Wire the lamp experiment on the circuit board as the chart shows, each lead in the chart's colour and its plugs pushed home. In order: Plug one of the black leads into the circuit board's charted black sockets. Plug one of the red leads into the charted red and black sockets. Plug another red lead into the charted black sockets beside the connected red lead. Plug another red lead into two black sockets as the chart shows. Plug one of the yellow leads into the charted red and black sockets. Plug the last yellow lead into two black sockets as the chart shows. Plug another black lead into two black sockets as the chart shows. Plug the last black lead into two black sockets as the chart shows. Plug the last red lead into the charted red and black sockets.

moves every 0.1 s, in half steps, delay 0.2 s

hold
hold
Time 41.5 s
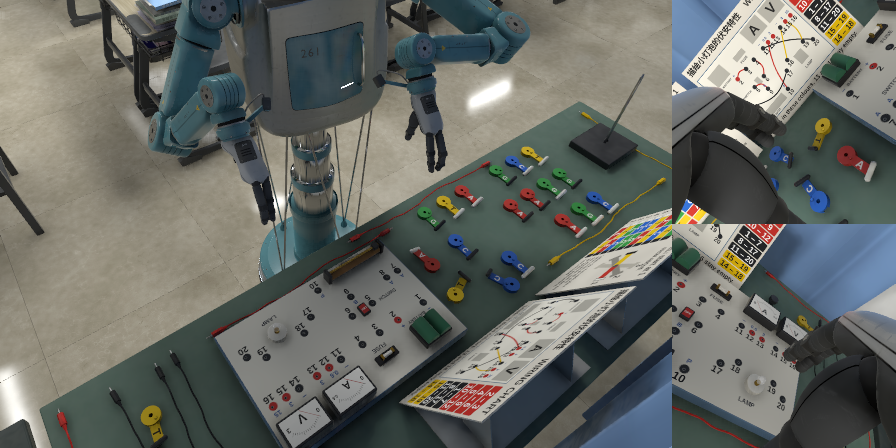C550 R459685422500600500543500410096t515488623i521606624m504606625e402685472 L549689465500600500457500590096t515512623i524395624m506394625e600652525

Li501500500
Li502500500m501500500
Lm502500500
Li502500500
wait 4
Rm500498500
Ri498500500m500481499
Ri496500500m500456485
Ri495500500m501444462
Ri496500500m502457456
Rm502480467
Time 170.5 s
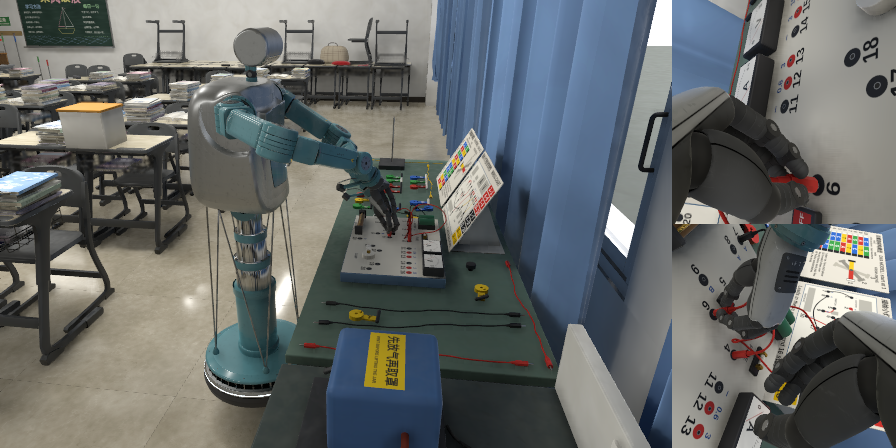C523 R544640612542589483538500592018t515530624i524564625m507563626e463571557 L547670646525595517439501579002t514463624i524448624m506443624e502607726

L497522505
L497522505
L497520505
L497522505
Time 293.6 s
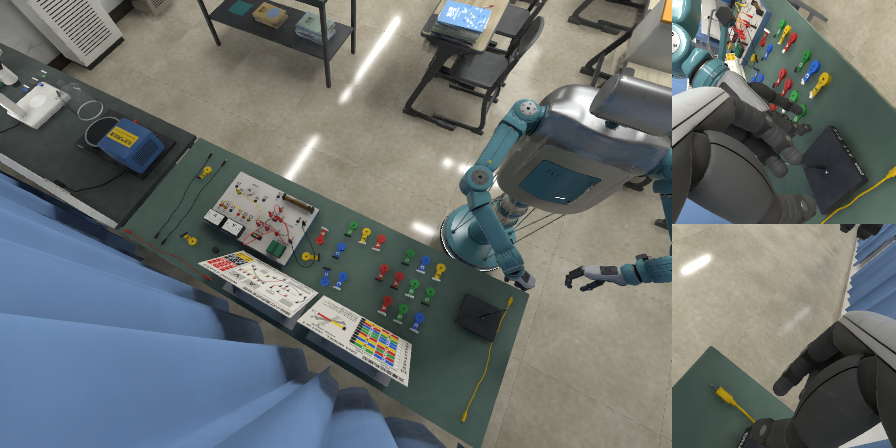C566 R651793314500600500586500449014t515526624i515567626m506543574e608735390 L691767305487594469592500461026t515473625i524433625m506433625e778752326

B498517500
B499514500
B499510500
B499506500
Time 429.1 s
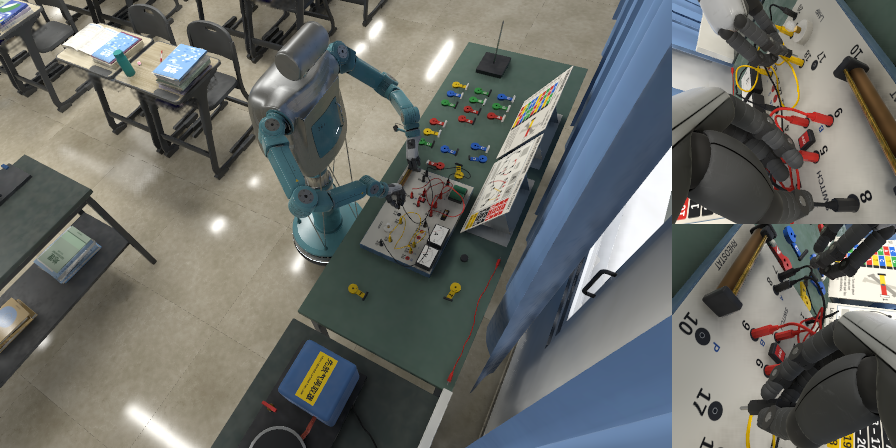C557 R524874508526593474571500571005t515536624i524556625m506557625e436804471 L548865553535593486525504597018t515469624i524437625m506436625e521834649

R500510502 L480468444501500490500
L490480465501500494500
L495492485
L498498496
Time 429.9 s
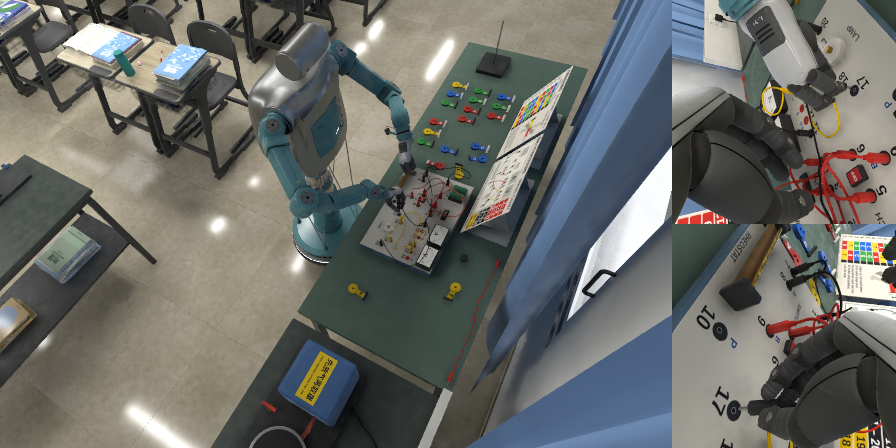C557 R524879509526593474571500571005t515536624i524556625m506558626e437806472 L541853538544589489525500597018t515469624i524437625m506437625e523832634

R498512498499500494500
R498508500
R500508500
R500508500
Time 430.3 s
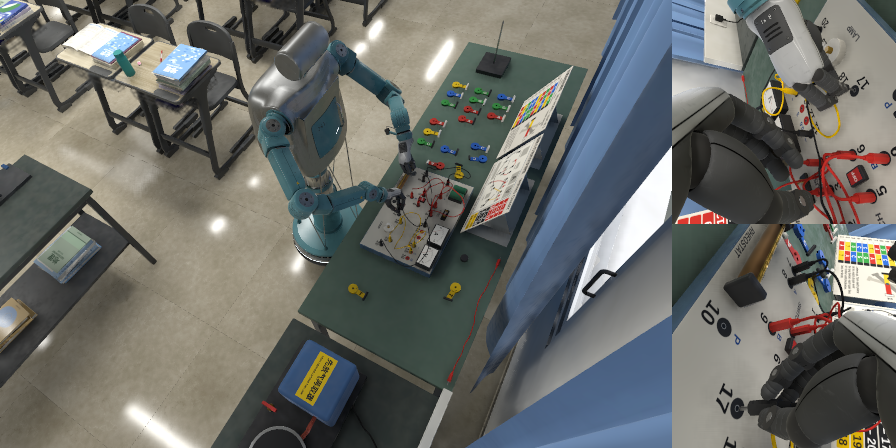C557 R524880508530592473571498571005t515536624i524556625m506558626e435809472 L541853538543589489526500597018t515469624i524437625m506437625e523832634

R500506500
R500504500
hold
hold
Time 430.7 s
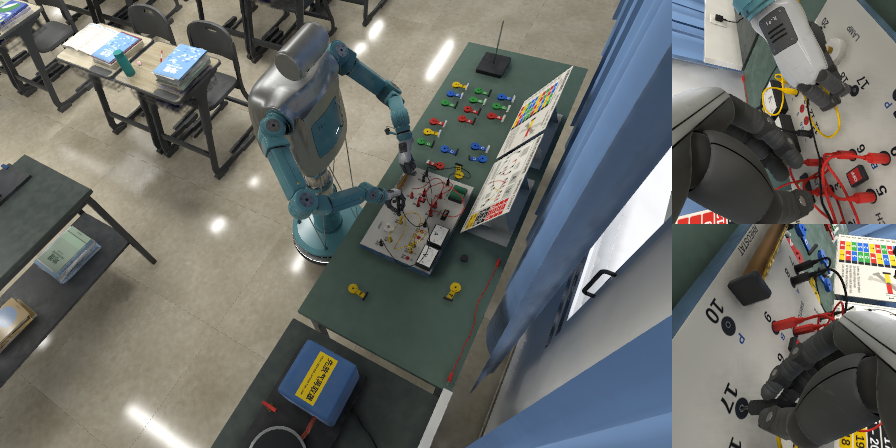C557 R524882508530592473571498571005t515536624i524556625m506558626e435809472 L541853538543589489526500597018t515469624i524437625m506437625e523832634

R498508500t502512496i499494498m500494497
R498514498t503518493i498490496m499491495
R498514498t503520492m499490495
R498514498t503521492i498489496
R498512498m500490496
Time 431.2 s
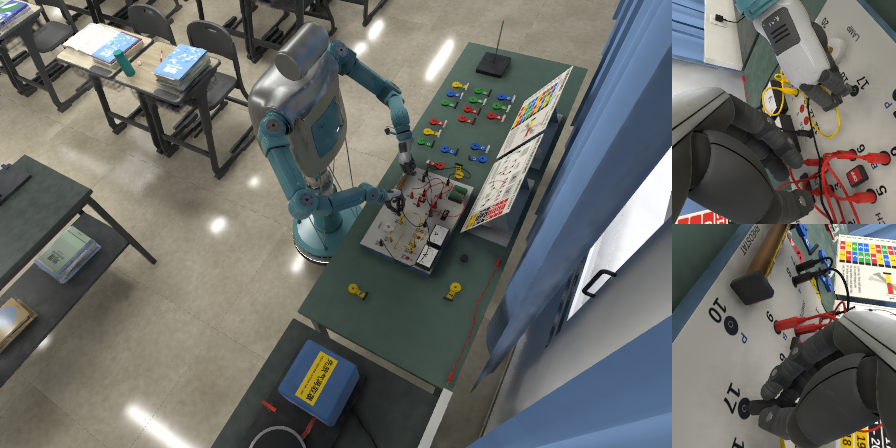C557 R524883508530592473571498571004t515537624i524555625m507557625e435810473 L541853538543589489526500597018t515469624i524437625m506437625e523832634

R498514498
R498516496
R496518496
R494522495
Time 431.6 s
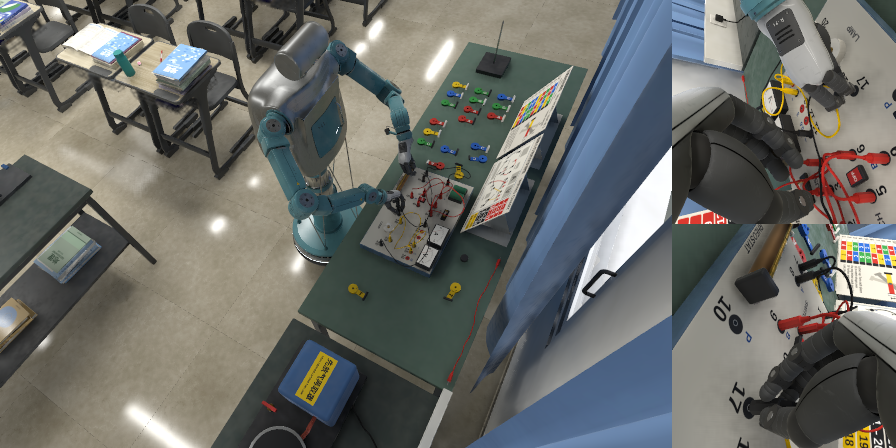C557 R524884508530591473571497571003t514537624i524554625m507557625e435811473 L541853539544589488526500597018t515469624i524437625m506437625e523832634

R494524495
R496524496
R496520496
hold
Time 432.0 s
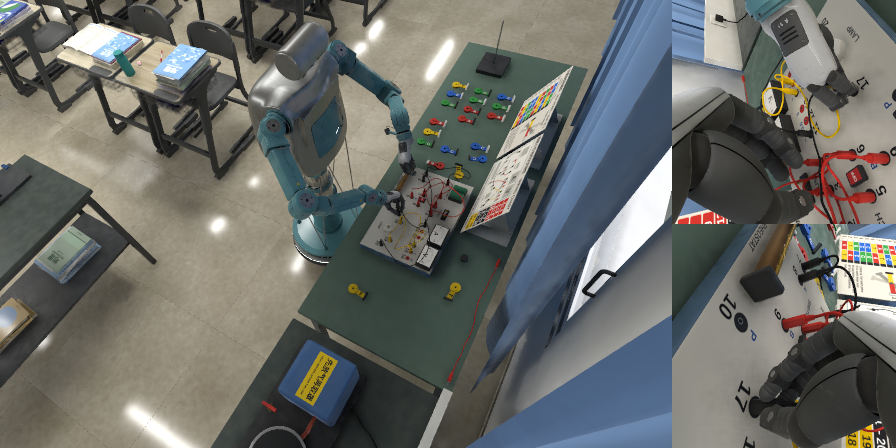C557 R523885508531591473571497571003t514537624i524553625m507557625e435811473 L541853539544589488526500597018t515469624i524437625m506437625e523832634

R496520496t505521492i497491496m499489495
hold
Rt504520492i497492497
Rt503515494i498494497m499492496 Lt500504500i500496500m500496500
R498512496500500502500t501505498i500498499m500497499
R500504498500500500500t500499500i501500500m500501500
R500500500i500501500m500501500
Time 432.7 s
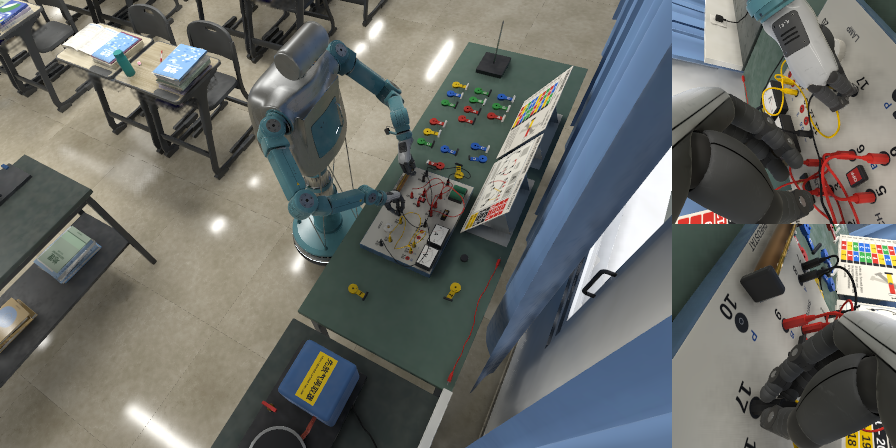C557 R523885508531591473571497571003t513537624i524553625m507557625e435812473 L541853539544589488526500597019t515470624i524436625m506436625e523832634

R500498500t500499500i500502500m500502500 L502498500
Rt500498500i500503500m500502500 L511492509498494500500
R500496500t501495500i500507500m500505500 L524484521498486502500
R500490502t501495500i500508500 L546470541495474508500
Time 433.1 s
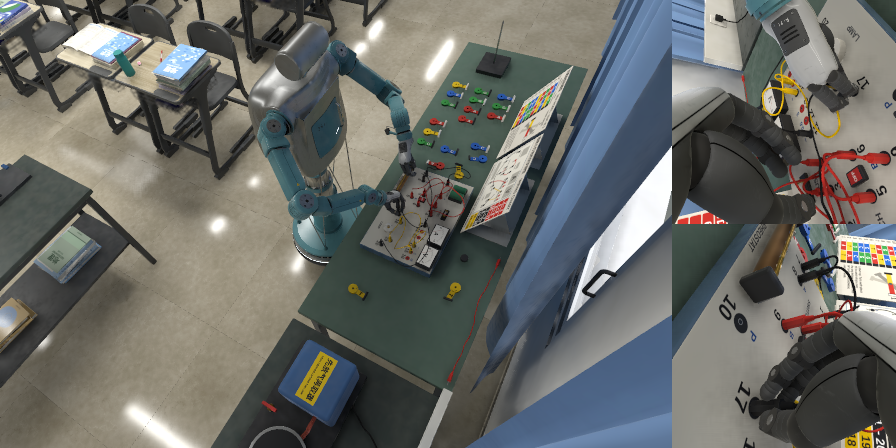C557 R523885508531591474571497571007t513535624i524555625m507559626e434812473 L541853538543589489526500597025t515473624i524433625m506433625e523832634

R496484504t501497501i499506501m500503500 L566456559493462511500
R491468507 L577446568491456513500
R485450512 L583442573489452513500
R476430516t501500500m499499500 L587440575491450511500
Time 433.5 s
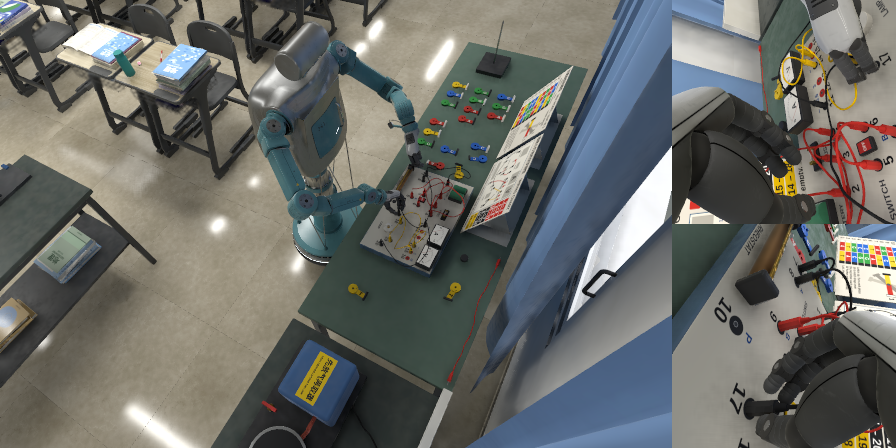C557 R523883508531591473571497571018t514530624i524563625m507564626e434811473 L551847547541591493507504600025t515473624i524433625m506433625e525831639

R468414517 L587442577491450511500
R464404500502502502500 L587440577491450513500
R464402480e463436472 L587440575491450513500
R466402460502504504500 L587440575491450513500
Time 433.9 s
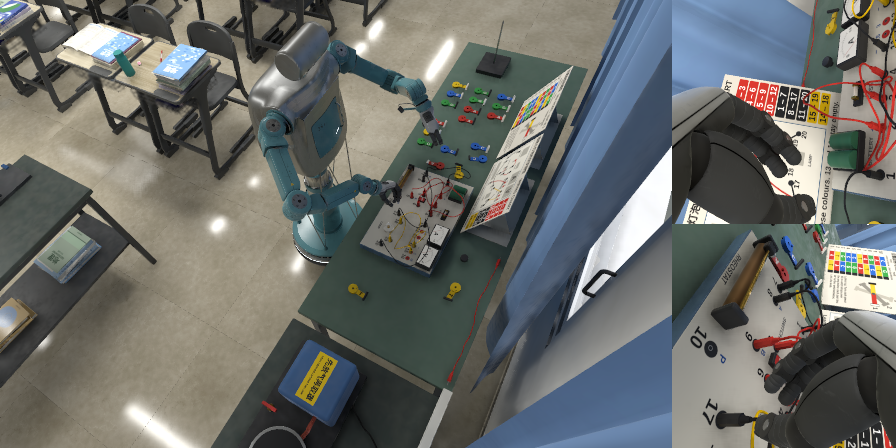C557 R518868512531591473571497571018t515530625i524563626m506563626e429805469 L569834564533594499470511595025t515473624i524433625m506433625e528826646

R465404446502504504500 L587442577491450513500
R466404440502504504500 L587442577491450511500
R466404438502506504500 L587440577491450511500
R466404438501506506500 L587440577491450513500
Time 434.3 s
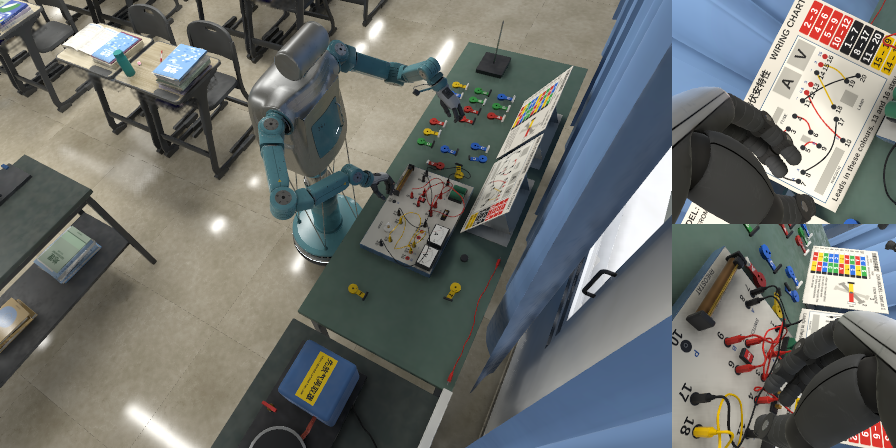C557 R510847504529592473572497569018t515530624i524563626m506563626e419792463 L587821581522597502436513576025t515473624i524433625m506433625e533819649

R466404438501504506500 L587442575491450513500
R470408443504504504500 L581444571491454511500
R473418447504504504500 L572450566493458509500
R480440460502504504500 L553464548495470506500
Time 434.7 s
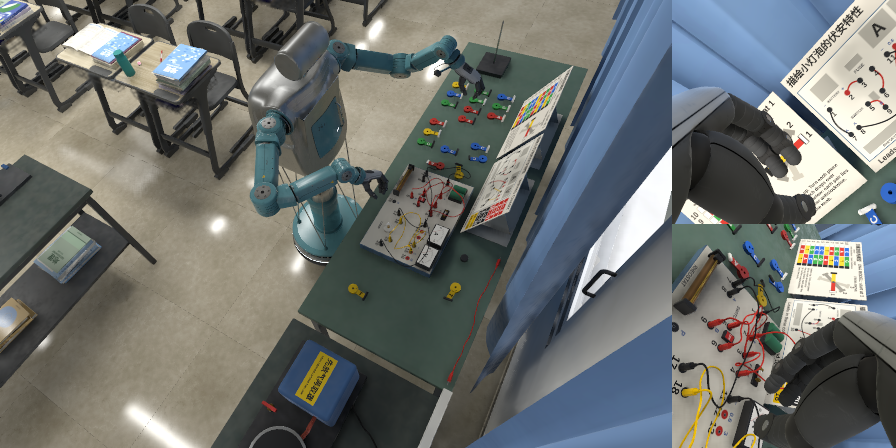C557 R503826491525593473575499566018t515530624i524563626m506563626e407782462 L606808598511599501412510546025t515473624i524433625m506433625e539807648

R486464476 L533478528498480502500
R493482489 L517490512
R498494496
L500500500500500500500
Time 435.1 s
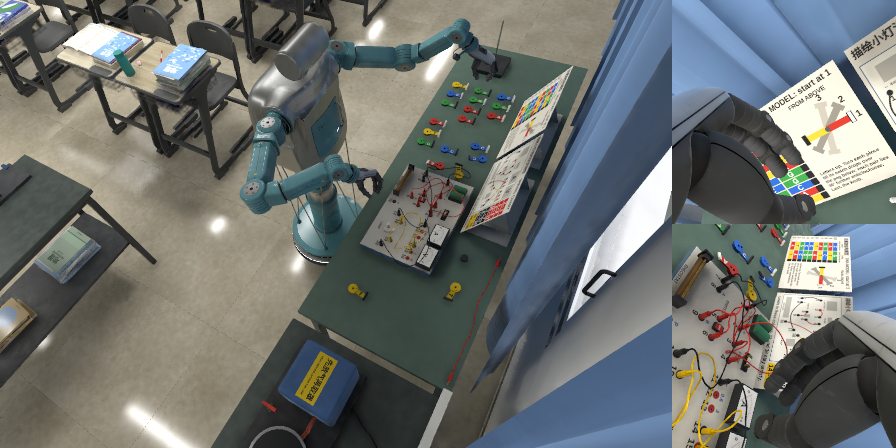C557 R498813483522594474576500565018t515530624i524563626m506563626e402778462 L617800608505600498403506523025t515473624i524433625m506433625e542796645

hold
hold
B501497498
B503491495
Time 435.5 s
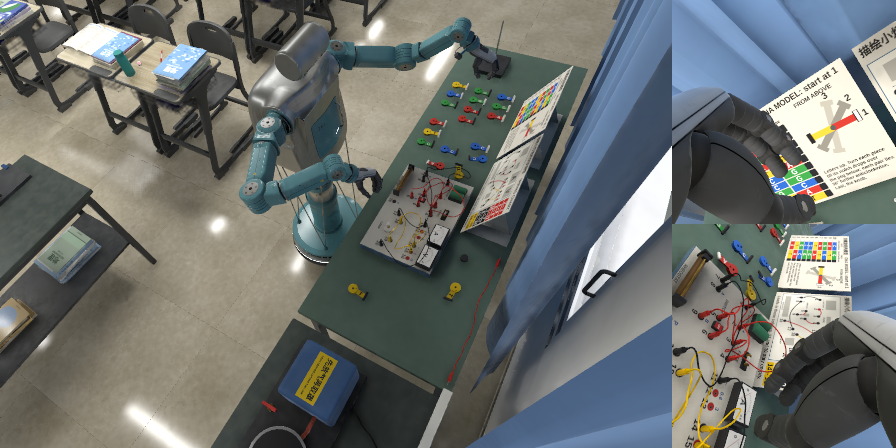C557 R497812482522594474576500565018t515530624i524563626m506563626e402778462 L618800609505600498403506522025t515473624i524433625m506433625e542796645

B506485492
B509480489
B511474485
B512468482
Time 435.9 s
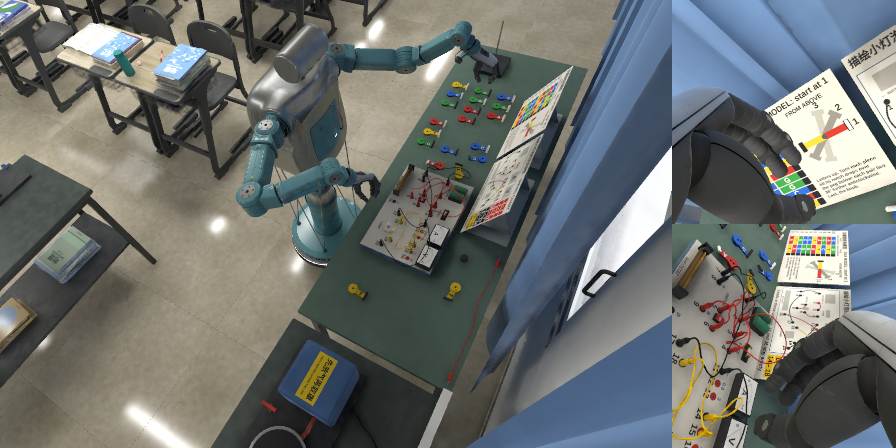C557 R495812476522594473578500563018t515530624i524563626m506563626e399778458 L617800600505600498403506524025t515473624i524433625m506433625e542796640

B514463479
B516459477
B518455474
B520450472
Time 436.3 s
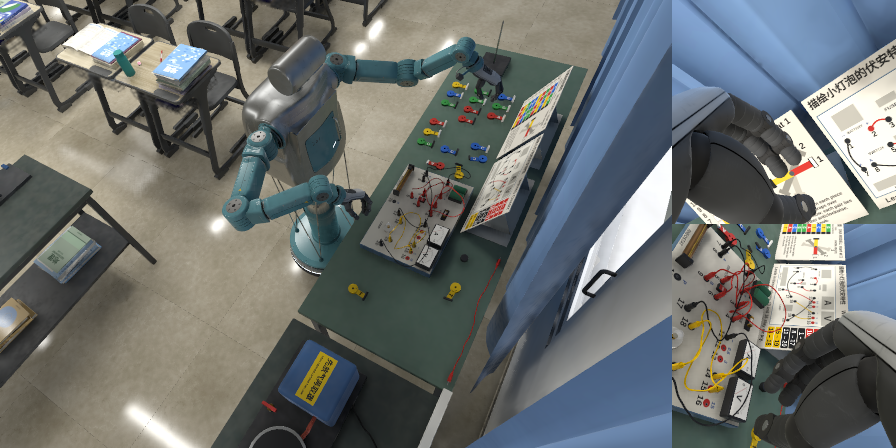C557 R485812456520594472581500558018t515530624i524563626m506563626e390778445 L615800573505600498405506529025t515473624i524433625m506433625e542796619

B521446470
B522443468
B522441466
B523438465
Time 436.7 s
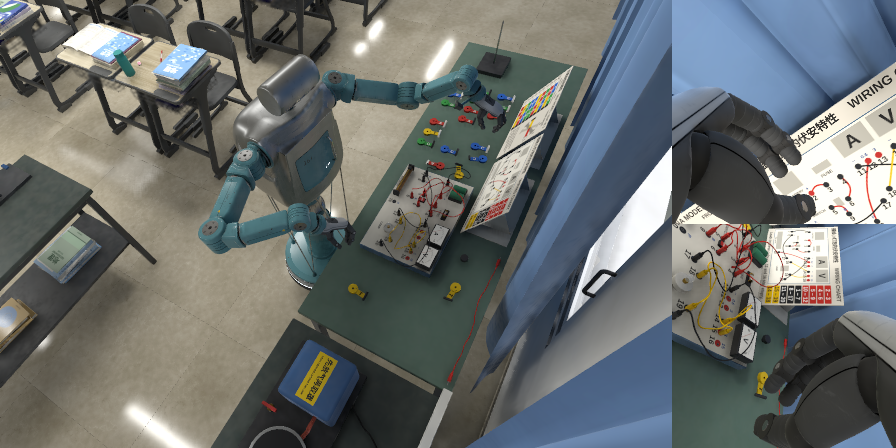C557 R468812427517594471586500551018t515530624i524563626m506563626e373778426 L608800532505600498408506538025t515473624i524433625m506433625e540796585

B524436464
B525435463
B525435463
B525435463
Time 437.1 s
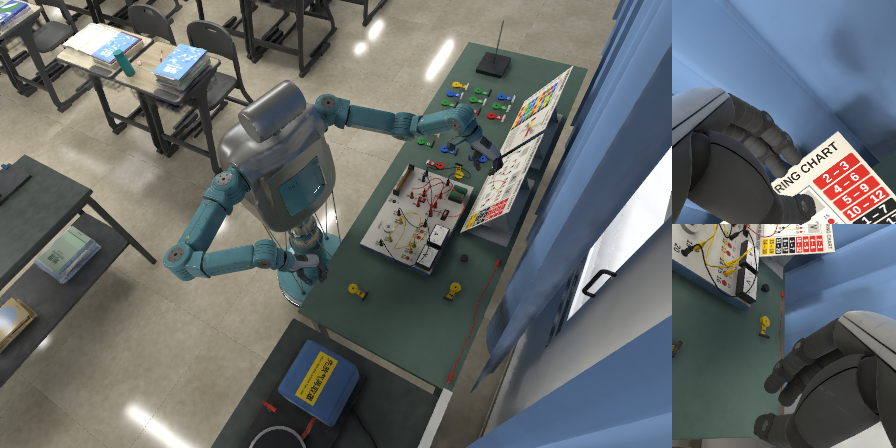C557 R443812394514594469591500541018t515530624i524563626m506563626e349778404 L594800482505600497412506548025t515473624i524433625m506433625e533796543

B524435463
B524435463
B524437464
B523439466
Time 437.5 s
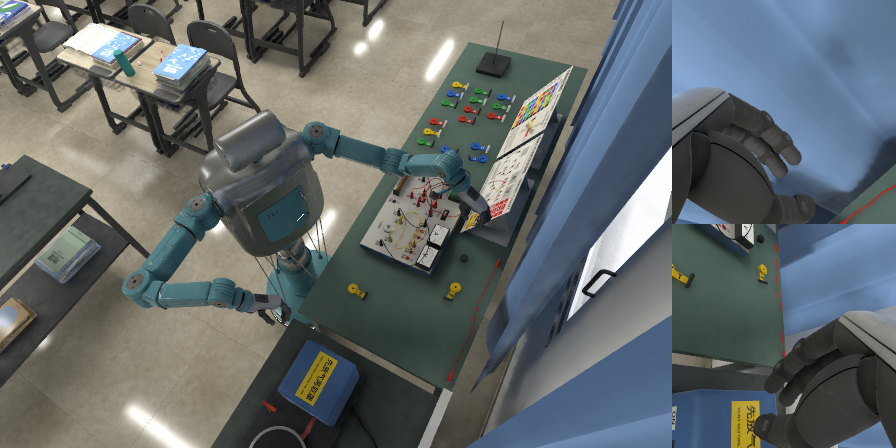C557 R414812362510594467595500530018t515530624i524563626m506563626e321778383 L574800432504600497419505558025t515473624i524433625m506433625e520796500

B522442467
B521445469
B520448471
B519452473
